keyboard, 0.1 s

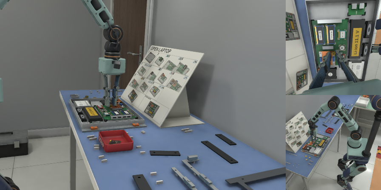R -117 286 1043, 0 100 1, -81 1 -58, 20. Base. Camera 329, 2 23 97, 100 -7 0

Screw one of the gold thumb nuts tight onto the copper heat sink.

> q12
